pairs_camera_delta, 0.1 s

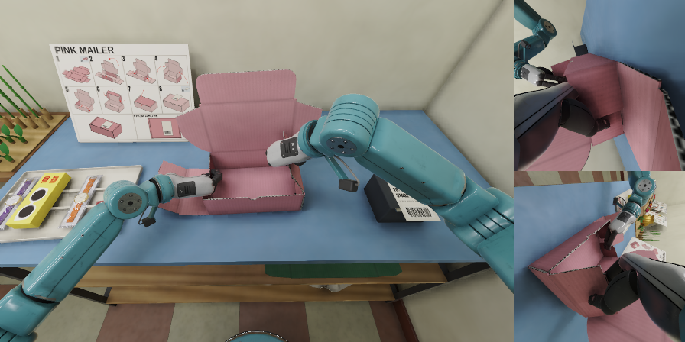R 77 -26 511, 24 7 97, -97 9 23, 0, tips 14 32 123, 20 43 123, 4 47 124. L -129 12 590, 16 -32 93, -99 -5 15, 0, tips 17 -40 124, 22 -52 125, 6 -51 125. Base. Head 0 50. Camera 503, 0 -64 -76

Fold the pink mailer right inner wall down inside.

R: position x=+51 y=+0 z=+2 rotation rx=+0.7 ry=-6.9 rz=+6.4 thumb thumb_x=+1 thumb_y=+3 thumb_z=+0 index index_x=+0 index_y=-1 index_z=+0 middle middle_x=+0 middle_y=-1 middle_z=-1 | L: position x=+2 y=+6 z=+5 rotation rx=+1.9 ry=-0.2 rz=+0.4 thumb thumb_x=+3 thumb_y=-30 thumb_z=-15 index index_x=-3 index_y=+20 index_z=-10 middle middle_x=-1 middle_y=+9 middle_z=-5 | base forward=+0 left=+0 turn_left=+0.0 | head pan=+0.1 tilt=+0.0
